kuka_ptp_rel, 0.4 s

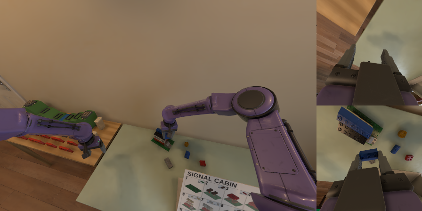R joints 118 16 38 91 -40 -60 65, 524 -117 165, 0 0 -100, 3 -100 0, 46. L joints 134 22 2 106 -25 -36 29, 475 325 142, 0 0 -100, 9 -100 0, 73. Torso joints 824. Base. Camera 134 -9 769, 75 -8 -65, -11 -99 0

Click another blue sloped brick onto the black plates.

R: PTP_REL {A1 -7.57, A2 -11.33, A3 -1.75, A4 -18.85, A5 10.04, A6 -3.39, A7 20.79}
R: GRIP(36.5)
L: PTP_REL {A1 -0.06, A2 -0.01, A3 0.00, A4 -0.01, A5 -0.02, A6 0.06, A7 0.00}
